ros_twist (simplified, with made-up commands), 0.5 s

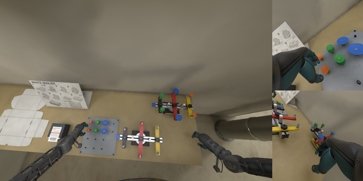R 156 -427 1053, 1 0 -100, 93 38 1, 38, tips 15 20 124, 24 73 126, 6 74 125, -10 40 66. L 273 431 920, -1 2 -100, -99 11 1, 40, tips 14 -20 125, 23 -75 125, 6 -75 125, -10 -40 66. Base. Camera 219 -3 1836, 40 -2 -92, -5 -100 0

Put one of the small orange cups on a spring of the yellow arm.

right_twist: {linear: {x: 0.000, y: 0.000, z: 0.000}, angular: {x: 0.00, y: 0.00, z: 0.00}}
right_gripper: {position: 0.038}
right_thumb: {thumb_x: 0.000, thumb_y: 0.000, thumb_z: 0.000}
right_index: {index_x: 0.000, index_y: 0.000, index_z: 0.000}
right_middle: {middle_x: 0.000, middle_y: 0.000, middle_z: 0.000}
right_ring: {ring_x: 0.000, ring_y: 0.000, ring_z: 0.000}
left_twist: {linear: {x: -0.004, y: -0.025, z: -0.047}, angular: {x: -0.02, y: -0.02, z: -0.02}}
left_gripper: {position: 0.040}
left_thumb: {thumb_x: 0.000, thumb_y: 0.000, thumb_z: 0.000}
left_index: {index_x: 0.000, index_y: 0.000, index_z: 0.000}
left_middle: {middle_x: 0.000, middle_y: 0.000, middle_z: 0.000}
left_ring: {ring_x: 0.000, ring_y: 0.000, ring_z: 0.000}
cmd_vel: {linear: {x: 0.000, y: 0.000}, angular: {z: 0.000}}
